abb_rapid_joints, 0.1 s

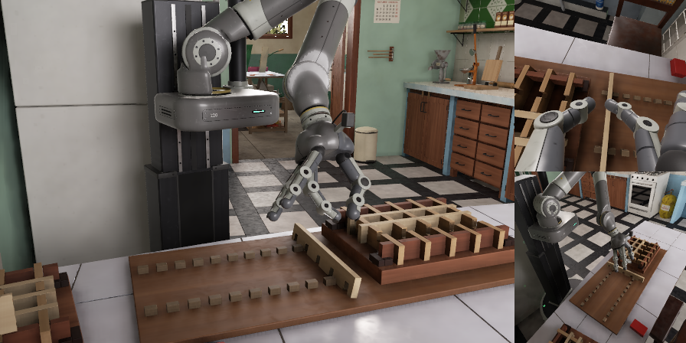R joints -68 55 -62 139 135 37 -21, 569 29 125, 62 -13 -77, -13 -99 6, 16, tips 0 -21 176, 30 125 157, 0 18 178, -30 125 157. Torso joints 863. Base. Camera 1189 -522 415, -83 50 -26, 51 86 0
MoveAbsJ [-68.3,54.7,-61.5,138.8,134.7,36.8,-21.1], vmax, fine, tool0;
g_MoveTo 15.6;
Set_thumb [0.0,-20.6,175.7];
Set_index [30.3,124.8,156.9];
Set_middle [0.0,18.2,177.9];
Set_ring [-30.3,124.7,157.0];
Set_torso [862.6];
Set_base [0.0,0.0,0.0];

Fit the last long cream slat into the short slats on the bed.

MoveAbsJ [-67.4,55.3,-60.4,137.8,137.2,31.1,-15.2], vmax, fine, tool0;
g_MoveTo 15.7;
Set_thumb [0.0,-20.7,175.6];
Set_index [30.3,125.3,156.4];
Set_middle [0.0,17.5,177.7];
Set_ring [-30.3,124.8,156.9];
Set_base [0.2,0.0,0.0];
